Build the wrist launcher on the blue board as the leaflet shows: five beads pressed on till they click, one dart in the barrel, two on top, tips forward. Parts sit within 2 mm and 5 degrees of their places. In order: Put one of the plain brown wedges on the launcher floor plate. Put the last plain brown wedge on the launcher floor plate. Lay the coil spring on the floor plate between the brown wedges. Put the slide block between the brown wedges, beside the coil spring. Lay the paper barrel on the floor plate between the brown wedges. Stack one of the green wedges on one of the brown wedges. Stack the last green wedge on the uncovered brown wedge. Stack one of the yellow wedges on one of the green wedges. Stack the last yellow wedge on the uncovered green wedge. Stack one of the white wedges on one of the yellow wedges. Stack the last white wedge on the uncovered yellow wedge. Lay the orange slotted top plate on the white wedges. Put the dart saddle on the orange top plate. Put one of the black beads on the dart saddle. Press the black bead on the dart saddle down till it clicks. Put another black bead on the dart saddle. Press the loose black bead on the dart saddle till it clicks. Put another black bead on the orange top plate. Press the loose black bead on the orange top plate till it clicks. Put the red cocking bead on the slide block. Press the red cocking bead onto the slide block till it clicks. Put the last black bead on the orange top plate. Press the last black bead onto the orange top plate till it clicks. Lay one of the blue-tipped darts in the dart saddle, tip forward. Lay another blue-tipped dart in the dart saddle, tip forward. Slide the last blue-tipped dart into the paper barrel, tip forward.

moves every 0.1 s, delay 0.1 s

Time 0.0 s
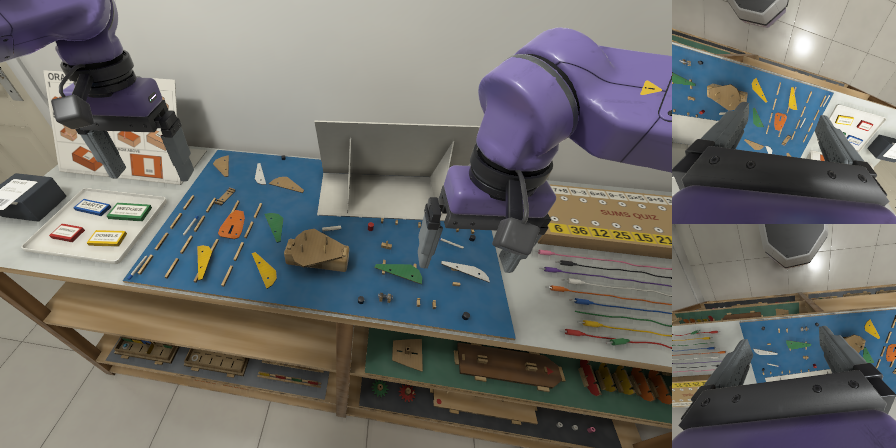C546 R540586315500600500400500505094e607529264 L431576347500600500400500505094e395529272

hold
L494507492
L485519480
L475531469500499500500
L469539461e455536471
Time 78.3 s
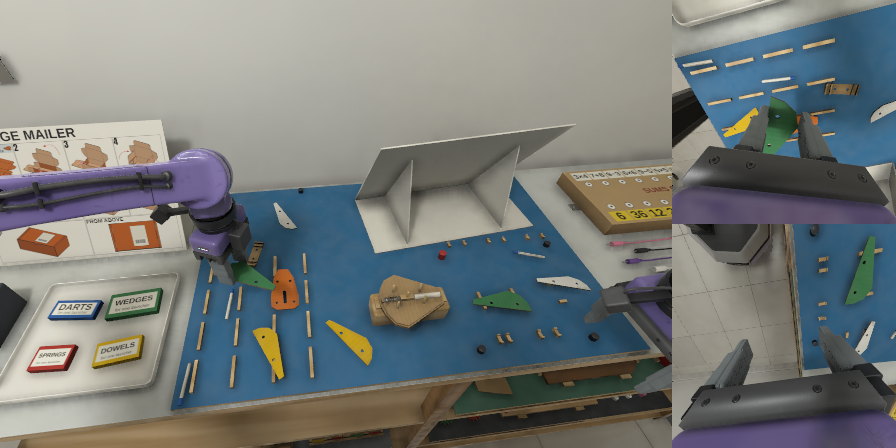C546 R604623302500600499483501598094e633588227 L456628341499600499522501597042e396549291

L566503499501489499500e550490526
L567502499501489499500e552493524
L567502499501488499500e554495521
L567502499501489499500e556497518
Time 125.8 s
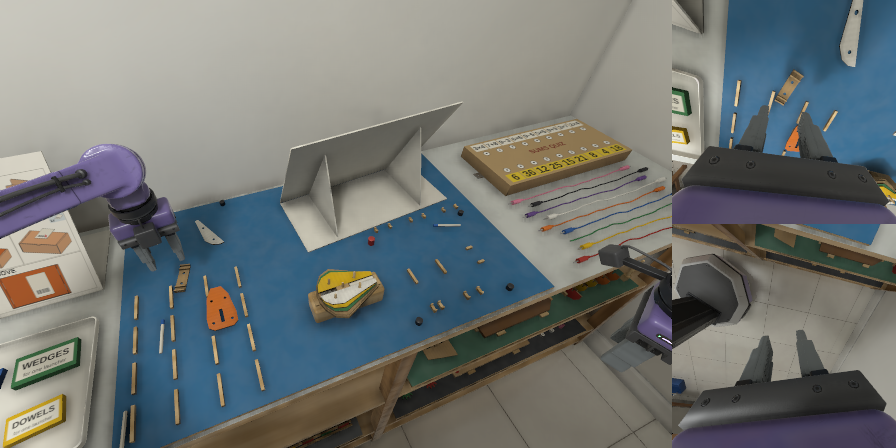C546 R603623302500600500570500571035e633588226 L416633355500600499583501556042e382565283

L519518563502479500500
L517520558501483500500
L515522549501488500500
L510517532
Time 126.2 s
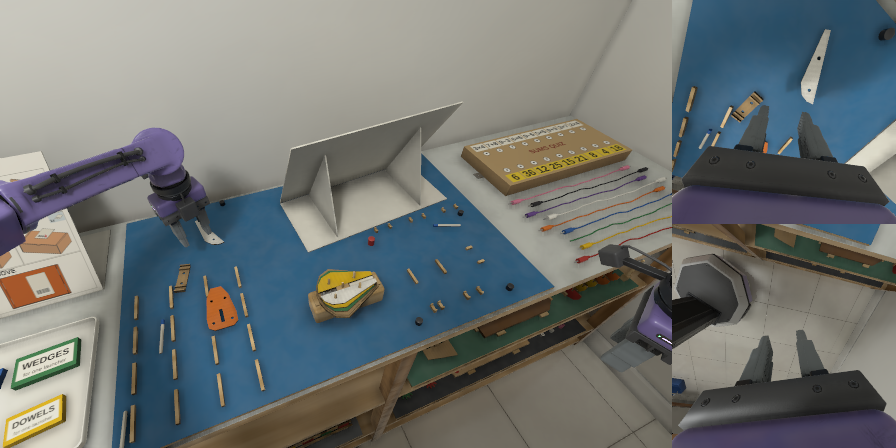C546 R603623302500600500570500571035e633588226 L422640375500600499568501573042e399568299

L505509517
hold
hold
L500500500
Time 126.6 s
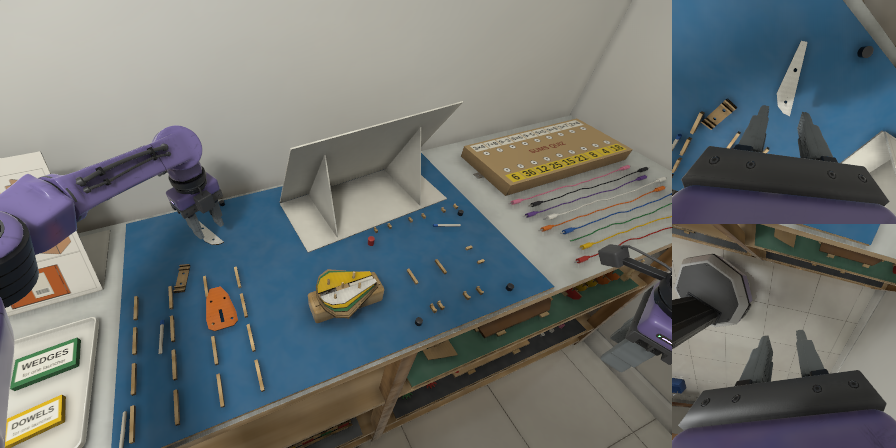C546 R603623302500600500570500571035e633588226 L423643381500600500565500576042e404570302

hold
hold
hold
hold
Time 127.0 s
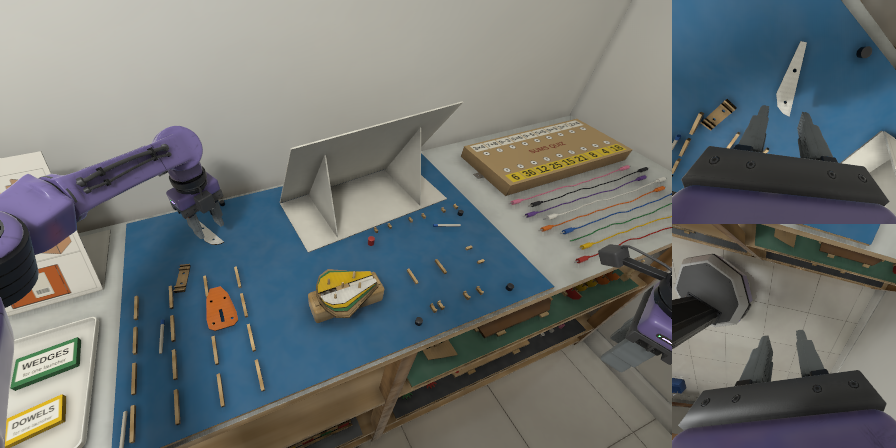C546 R603623302500600500570500571035e633588226 L423643381500600500565500576042e404570302

L501500499
hold
hold
L500500500500499500500
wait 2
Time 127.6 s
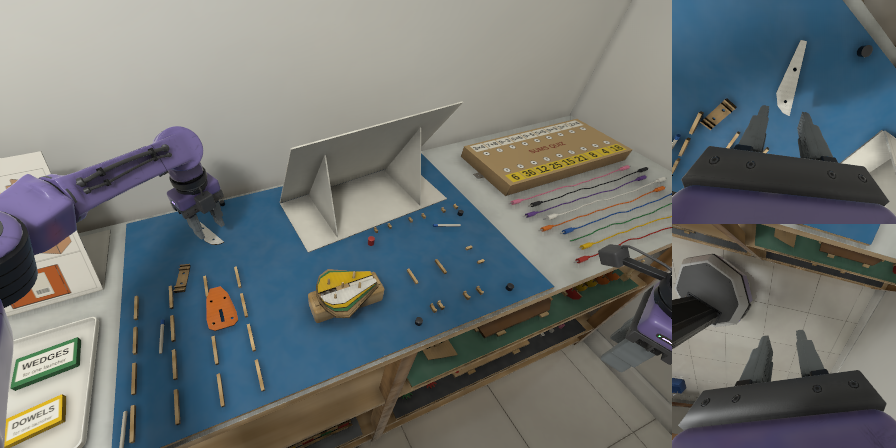C546 R603623302500600500570500571035e633588226 L424643381500600500565500576042e404570302

hold
L498507501500500500494
L495515503
L494523503
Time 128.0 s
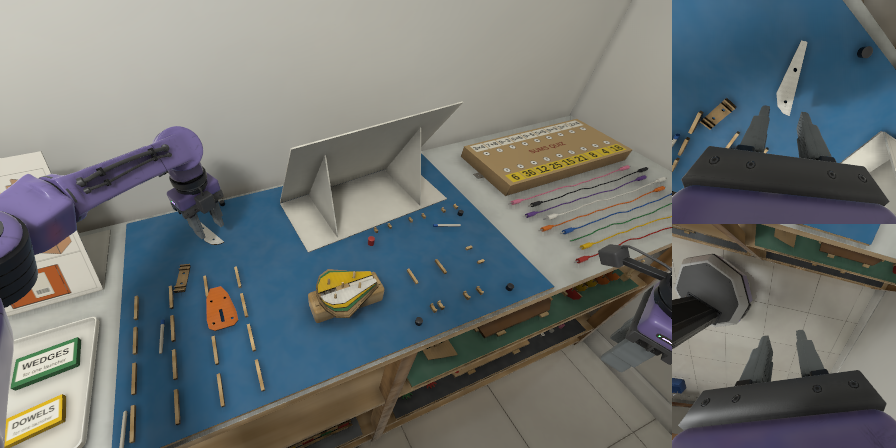C546 R603623302500600500570500571035e633588226 L423644382500600500565500576036e404571302

L495525503
L497524502
L499519501e502512502
L500512500e500509500
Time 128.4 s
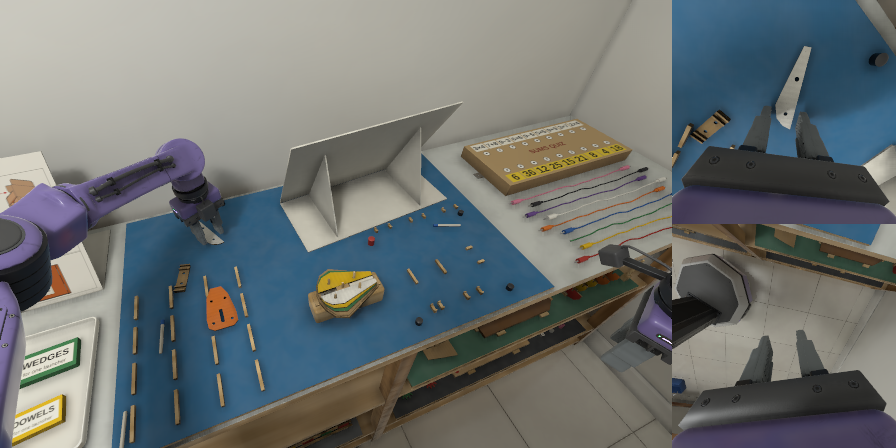C546 R603623302500600500570500571035e633588226 L422653382500600500565500576036e406575303

hold
hold
hold
hold
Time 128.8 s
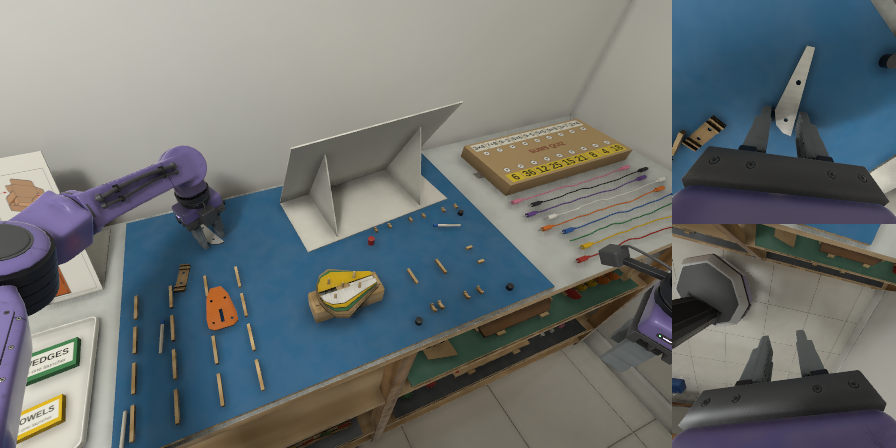C546 R603623302500600500570500571035e633588226 L422654382500600500565500576036e406576303

L500500500500499500483
hold
hold
hold
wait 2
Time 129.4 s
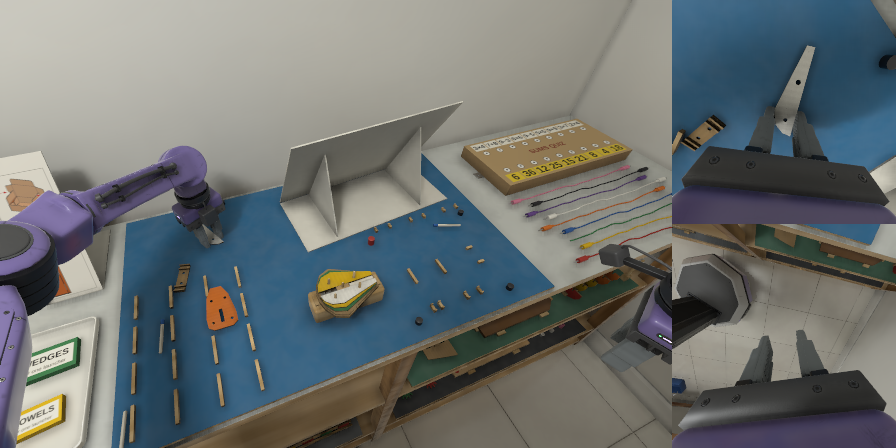C546 R603623302500600500570500571035e633588226 L422654382500600500564500577028e406576303

L513490493500505500500
L527481485500512500500
L543475475501524501500
L553477469500535501500
L559480466500546501500e494489496
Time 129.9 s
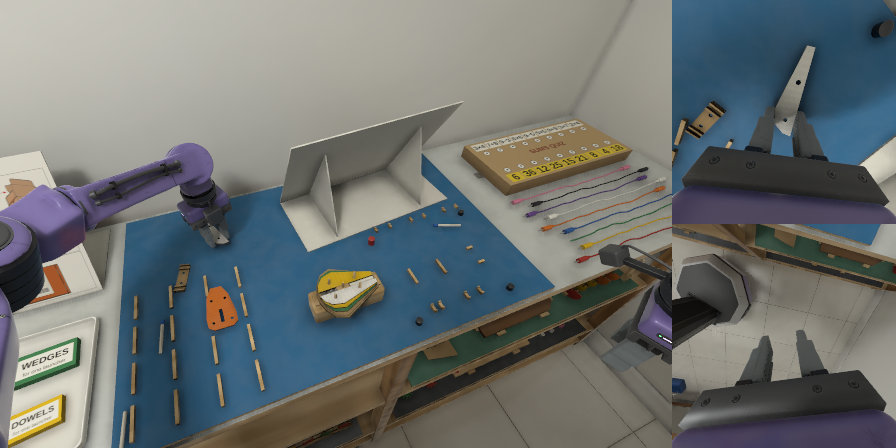C546 R604623302500600500570500571035e633588226 L431648378500600501576500565028e403570301

L561482465499553500500
L559484466499557500500
L558484467499558500500
L557484467500558501500e510497505
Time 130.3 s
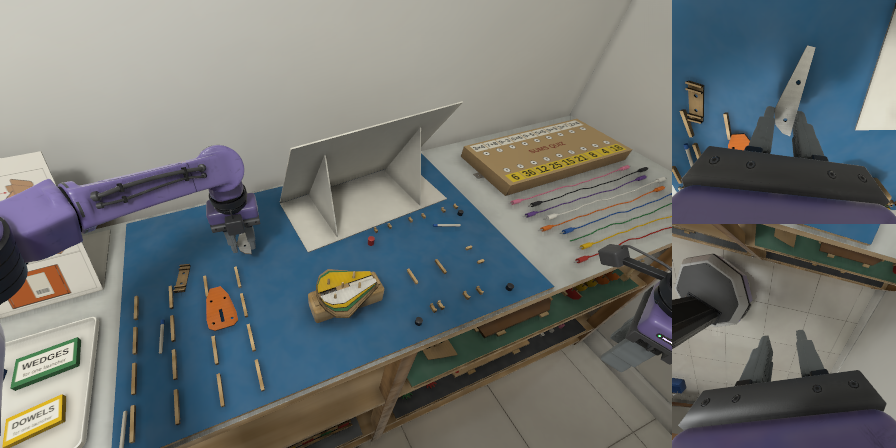C546 R604623302500600500570500571035e633588226 L451643367499600501599500512028e403568301

L557484467500558501500e514497507
L557484467500558501500e516500508
L559484467499557501500e522498510
L560483466499553501500e526498511
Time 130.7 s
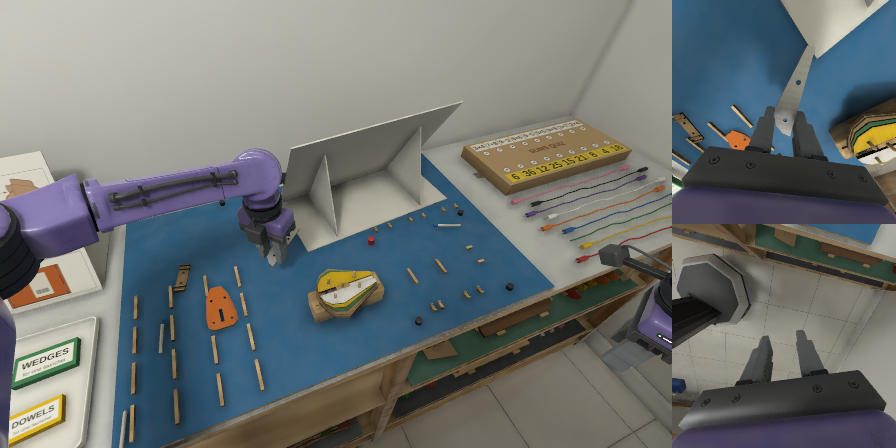C546 R603623302500600500570500571035e633588226 L473636355499600502580502440028e408567303

L560484465499548501500e529498511
L555488468500537500500
L546493474500526500500
L529497484500514500500
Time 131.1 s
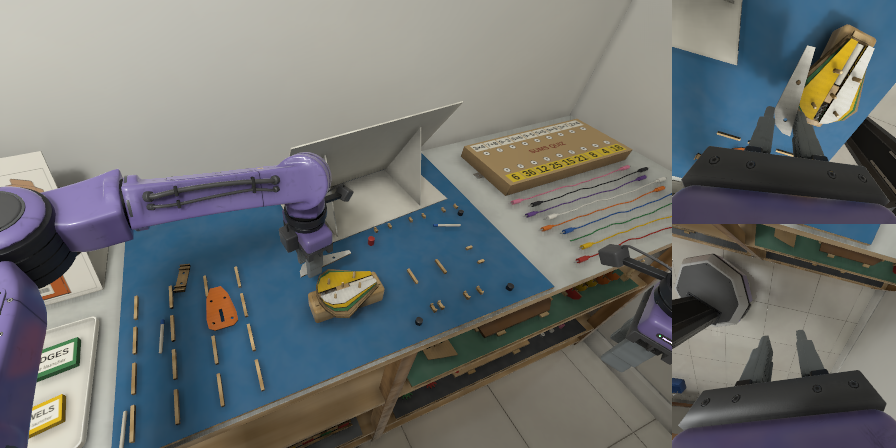C546 R603623302500600500570500571035e633588226 L491632344499600502543503410028e417566307

hold
hold
hold
hold
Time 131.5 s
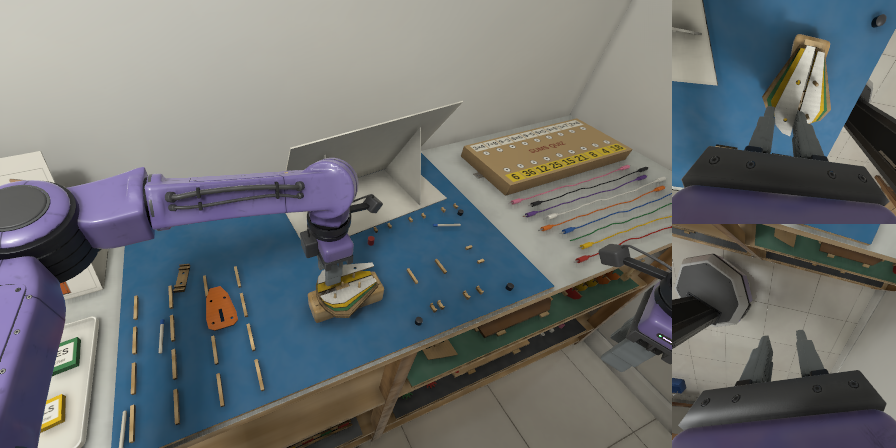C546 R603623302500600500570500571035e633588226 L495632342499600502538502408028e420566308

hold
hold
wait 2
L499505500
L499509500499500499500
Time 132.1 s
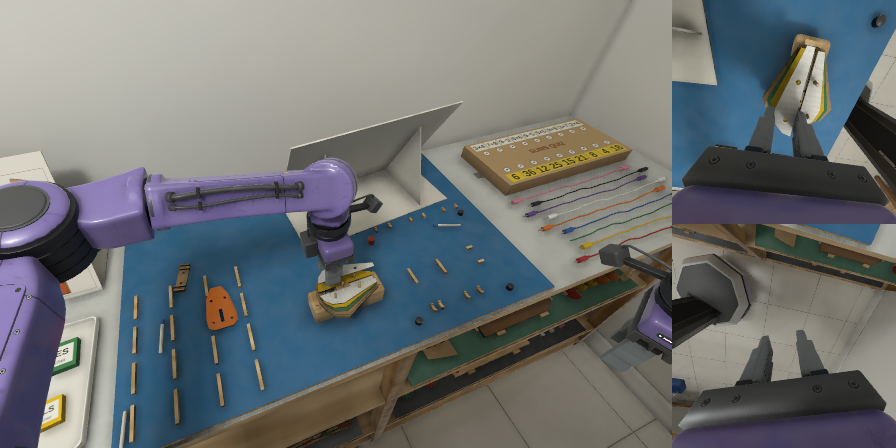C546 R603623302500600500570500571035e633588226 L495632342499600502538502408028e420566308

L499513500
L500512500
L500508500
hold
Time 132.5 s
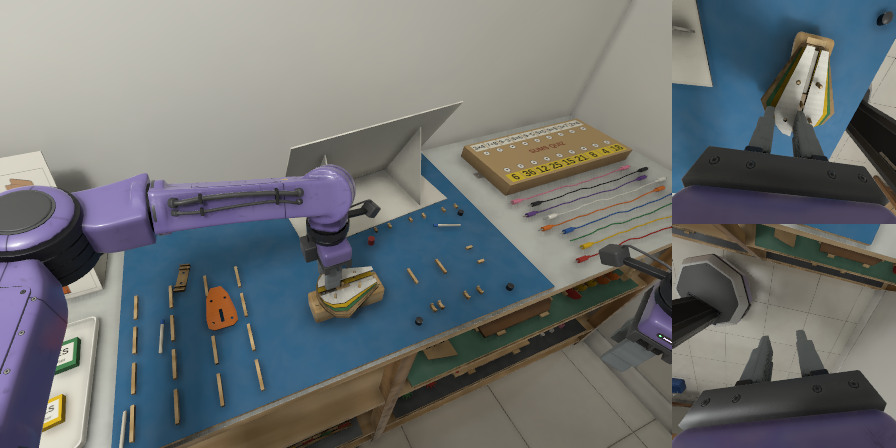C546 R603623302500600500570500571035e633588226 L495636342500600501539501408028e420568308

hold
hold
hold
hold
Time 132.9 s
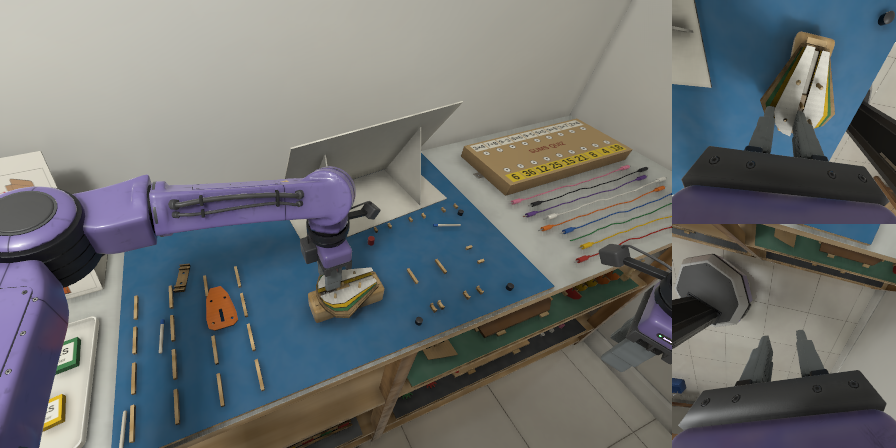C546 R603623302500600500570500571035e633588226 L495636342500600501538501408028e419568308

hold
L500503500
L500506500
hold
L500503500500500500510
L500501500500500500507
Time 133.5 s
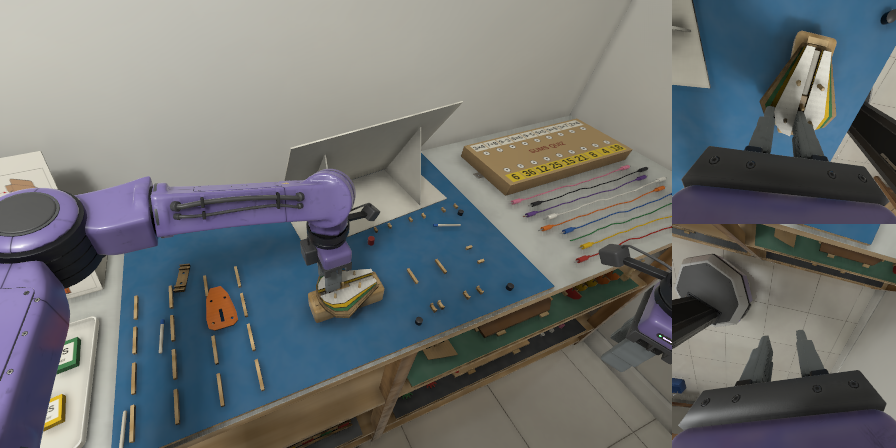C546 R603623302500600500570500571035e633588226 L495637342500600501538501408038e420569308

hold
hold
hold
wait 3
L500489499
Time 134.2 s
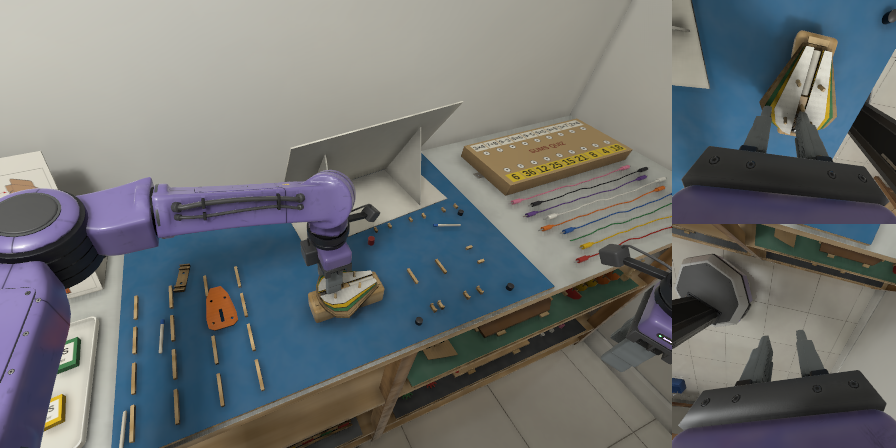C546 R603623302500600500570500571035e633588226 L495638343500600501538501408035e420569308

L497480499500498500500e496492498
L484475498500491501500e485487494
L467478497499480501500e473484489
L449486496499466503500e463483484
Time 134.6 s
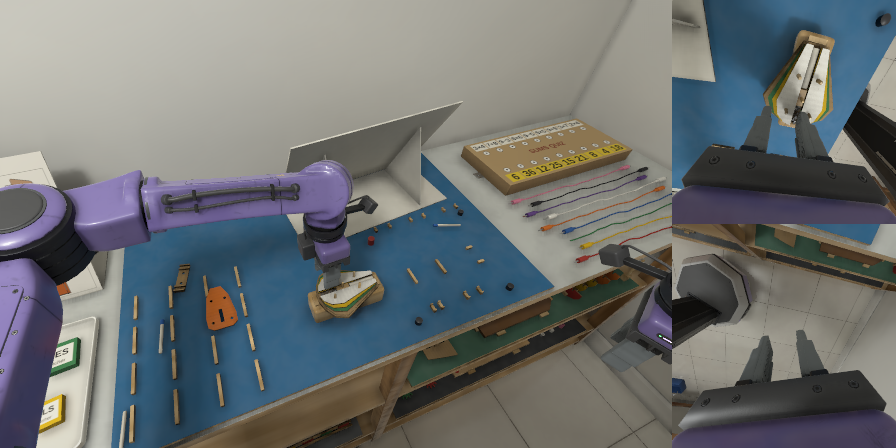C546 R603623302500600500570500571035e633588226 L491631342499600501546502411035e416565306

L439493495499454504531
L436499494500447505500
L439501494500444505500
L441501494501443506500e466487476
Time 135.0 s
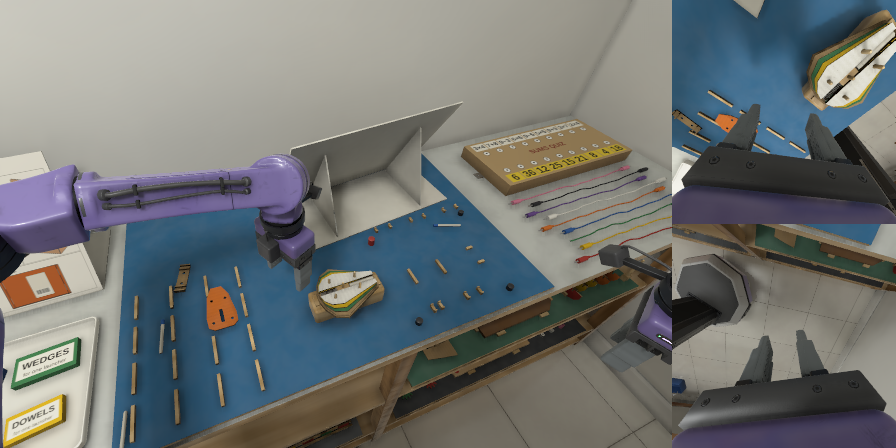C546 R604623302500600500570500571035e633588226 L471630340495600499586504449066e403559299

L441502494502443506500
L439508494502443507500
L439515494503445507500
L447528495503454506500
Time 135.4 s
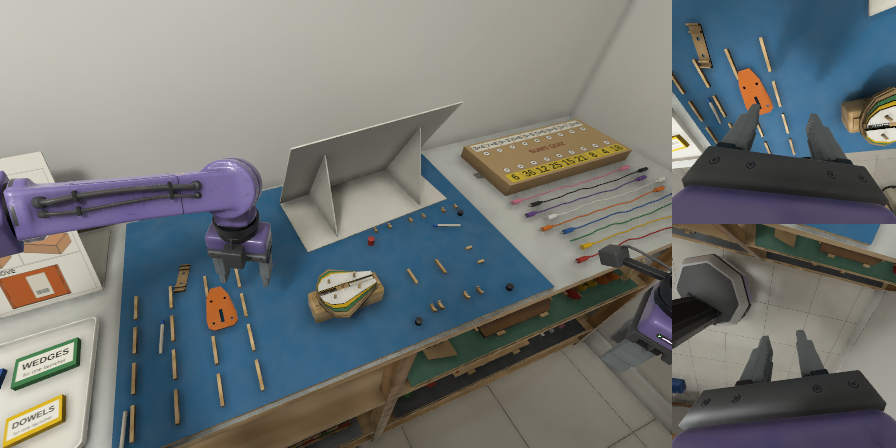C546 R604623302500600500570500571035e633588226 L451632338490599497599511512066e392556291

L459535496502466505500e482513488
L475530497501480503500e490513495
hold
hold
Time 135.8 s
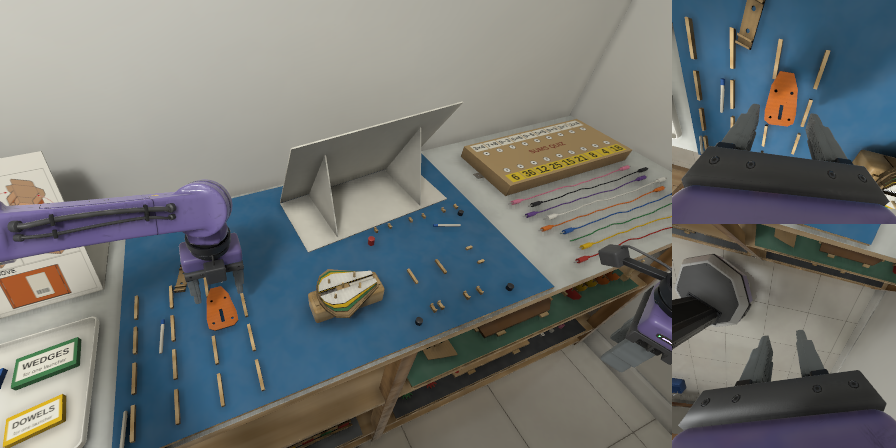C546 R604623302500600500570500571035e633588226 L441641336487599495590514542066e388560287

hold
hold
L500500500
hold
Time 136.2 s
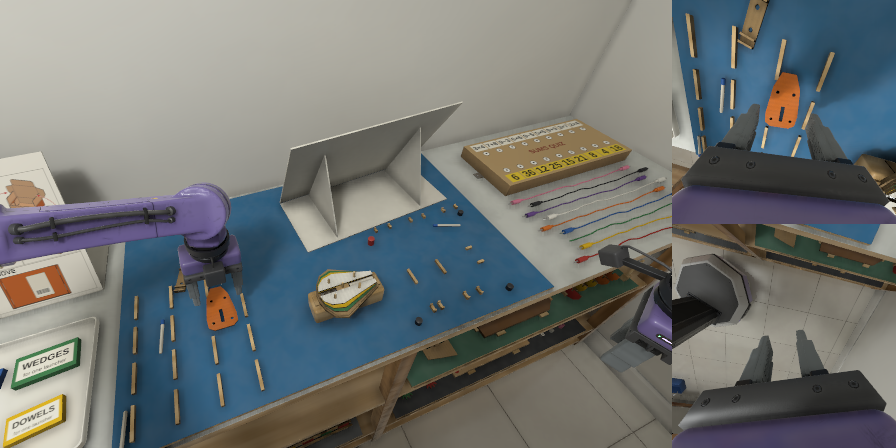C546 R603623302500600500570500571035e633588226 L440641337487599495590514542066e388560287

hold
hold
L499509499501500498495
L497517498502500495500
L495525497503500494500
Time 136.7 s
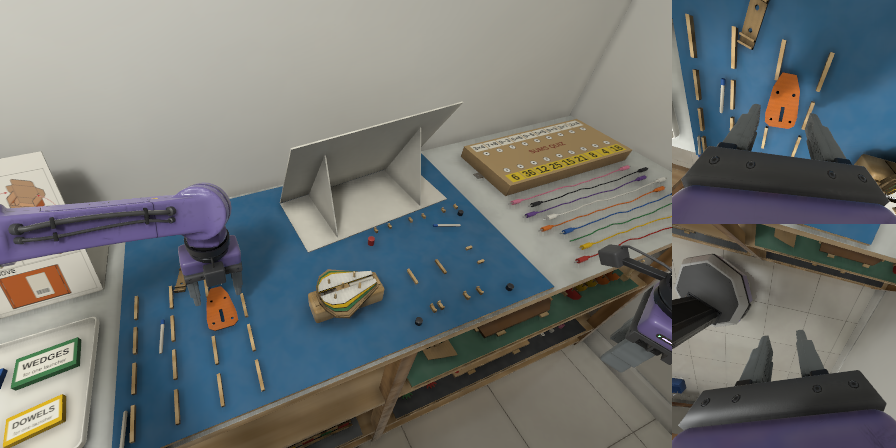C546 R603623302500600500570500571035e633588226 L440644336488599496590512542061e387561287

L495527498
L497525498
L498521499501500499500
L500513500
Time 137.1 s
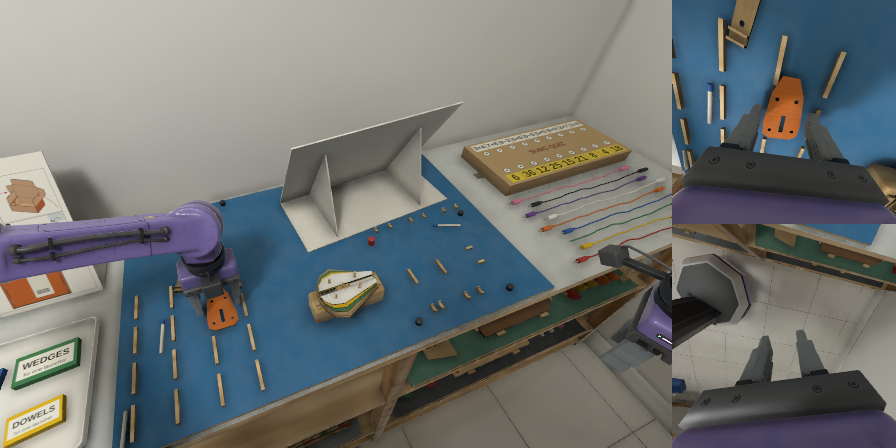C546 R604623302500600500570500571035e633588226 L439651336492600498590508542061e385565286

hold
hold
hold
hold
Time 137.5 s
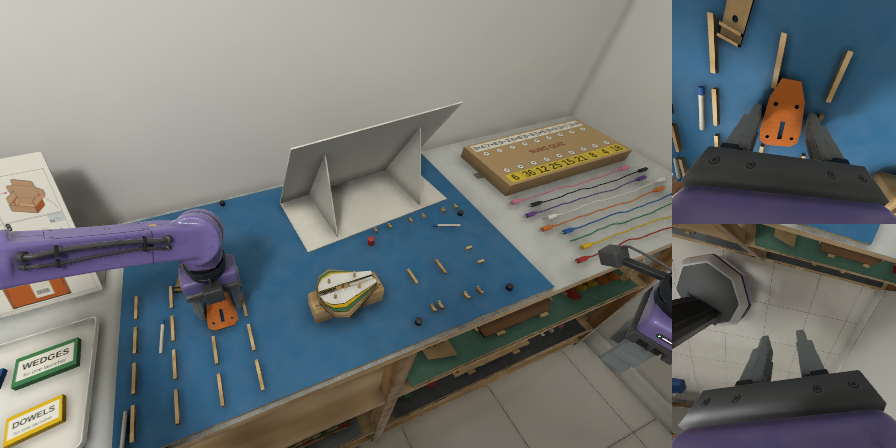C546 R604623302500600500570500571035e633588226 L439654336493600498590507542061e385565286

L499501500500500500485
hold
hold
hold
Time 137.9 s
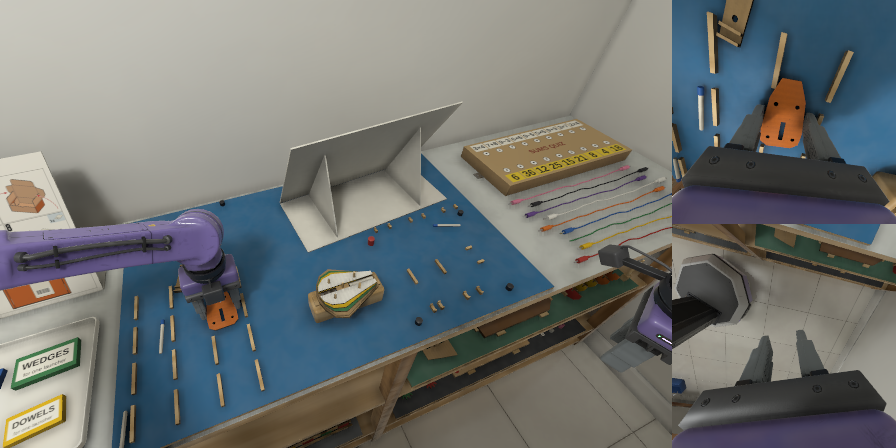C546 R603623302500600500570500571035e633588226 L439654336493600498590507542055e385566286

hold
L500500500
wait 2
L500494500
L502485500499501500500
L511469501499507500500e502491500
L522456502499514499500
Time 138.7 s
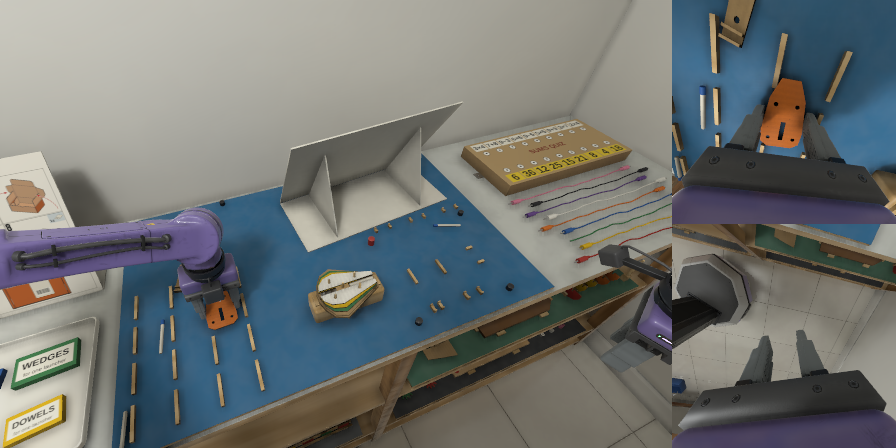C546 R604623302500600500570500571035e633588226 L439651336493600498591507542055e385564285

L535449502499526498500
L544449503498535498500
L553458503498544497500
L560468504498549497500e532492525
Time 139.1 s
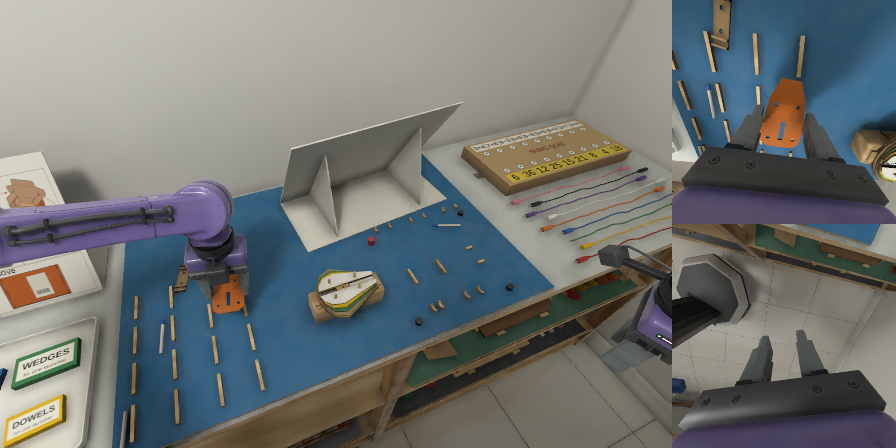C546 R603623302500600500570500571035e633588226 L453633337494600499600506506055e390558289

L565481504498553496500e537501529
L568490504499554496500e541507530
L570497504499554496500e545511530
L571499504500552496500e548513528
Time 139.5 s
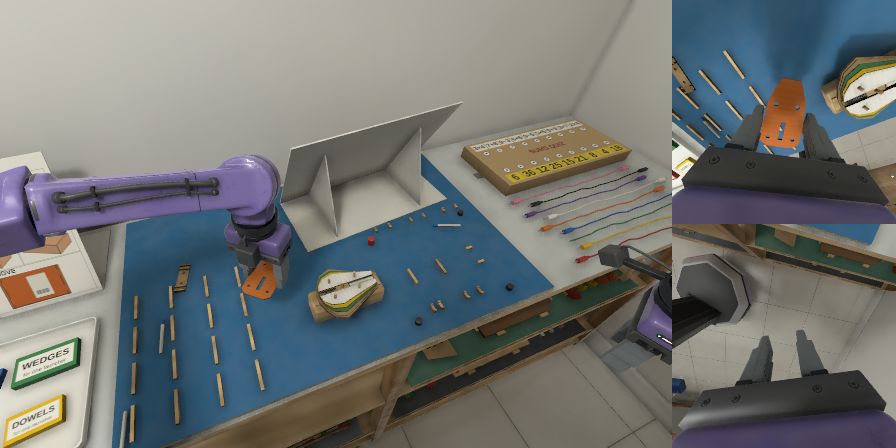C546 R603623302500600500570500571035e633588226 L472628338497600499589502454055e404558299

L571501504501549496500e550514525
L569503504501543496500e551515521
L558509503501533497500e545517516
L544514502501523498500
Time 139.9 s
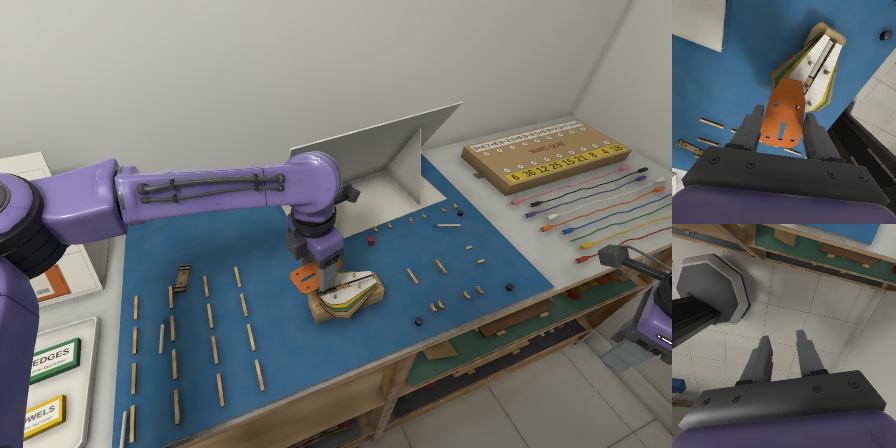C546 R603623302500600500570500571035e633588226 L498628340500600499547499412055e421563307

L525513501501513499500
L511508501
L502503501
hold
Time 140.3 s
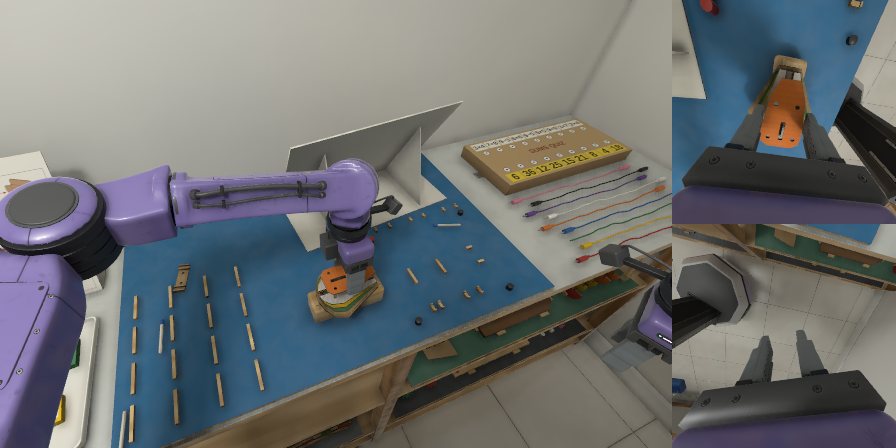C546 R603623302500600500570500571035e633588226 L504631340501600500536500407055e426566309

hold
hold
hold
hold
hold
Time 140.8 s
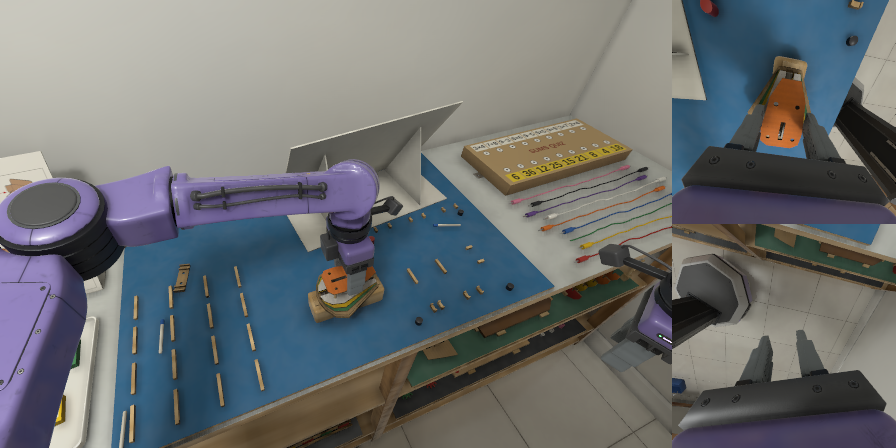C546 R603623302500600500570500571035e633588226 L504632341501600500537500407055e426566309

L499505500500499499500
L499511501
L499514501
L499513501
L500508500
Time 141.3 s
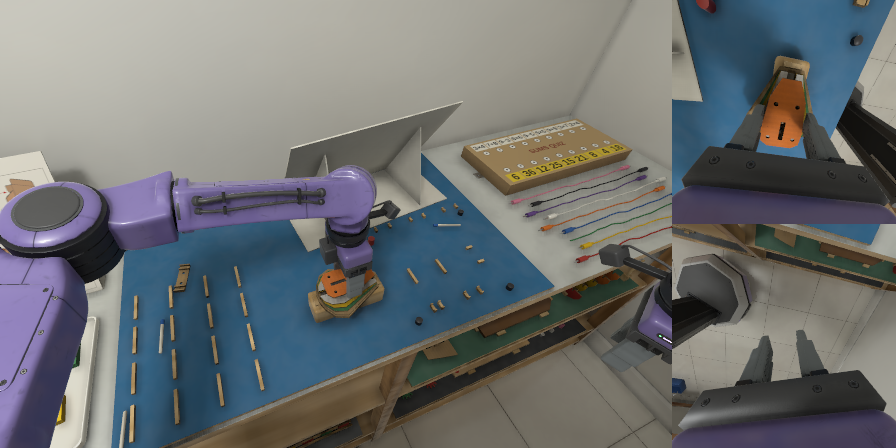C546 R603623302500600500570500571035e633588226 L504635341502600500537499407055e426568309

hold
hold
hold
hold
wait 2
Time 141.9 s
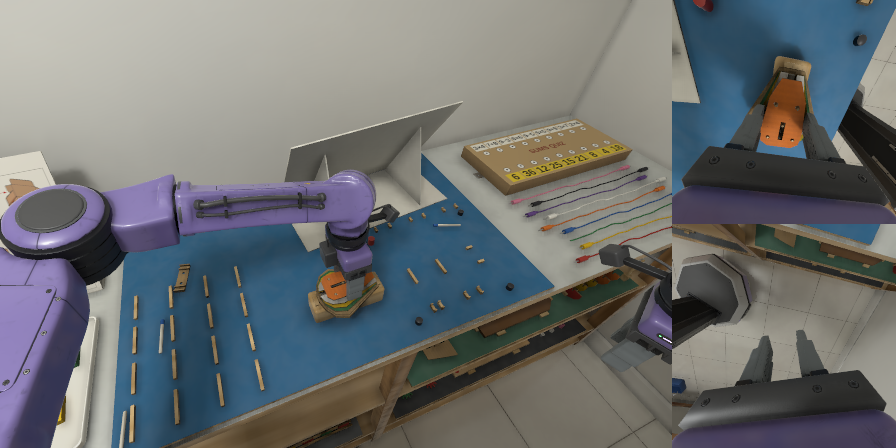C546 R603623302500600500570500571035e633588226 L504636341502600500537499407055e426568309

L500502500
L500504500
hold
L499503500500500500510
L499501500500500499507
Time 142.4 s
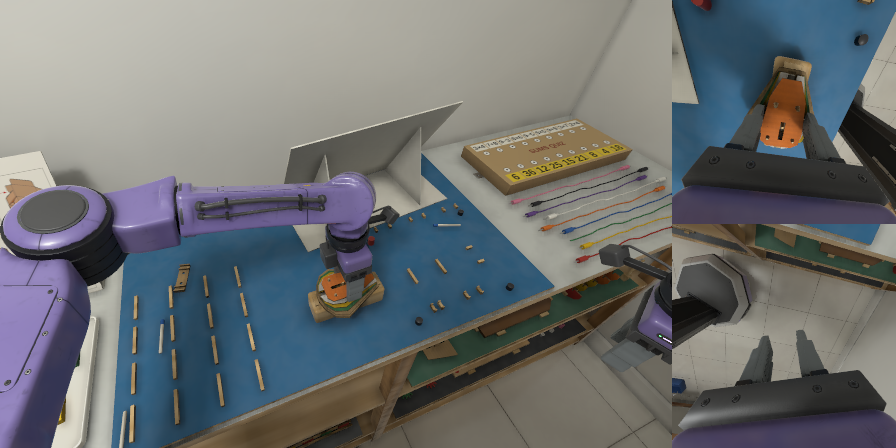C546 R603623302500600500570500571035e633588226 L504638341502600500537499407065e426569309

hold
hold
L500500500
hold
hold
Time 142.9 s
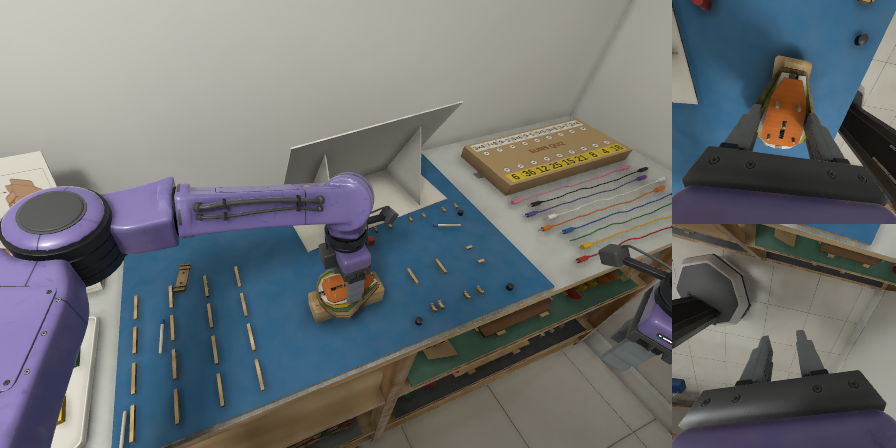C546 R603623302500600500570500571035e633588226 L504638341503600500537499407062e426569309

L500490500
L497480500
L485474502500497500500e486488496
L468478504500492501500e474490493
L451486507500485501500
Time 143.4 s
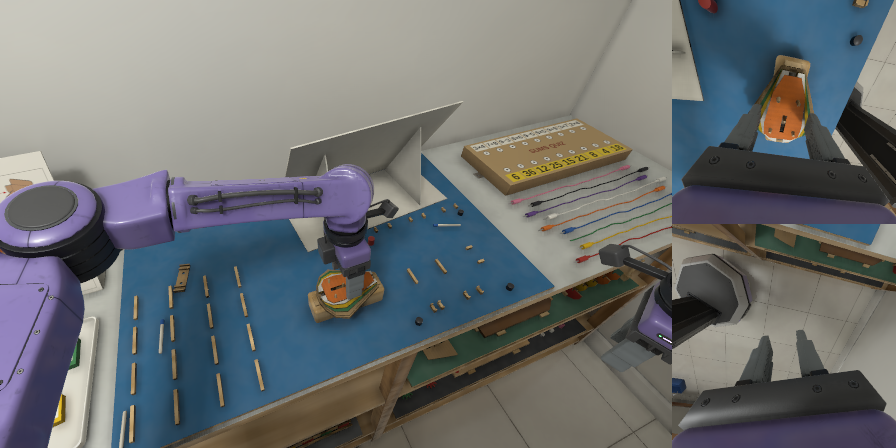C546 R603623302500600500570500571035e633588226 L500631341503600500540499408062e421566308

L439494508500480501473
L434498509499476500500
L432500509499472500500e452498478
L432500509499470501500e455499476
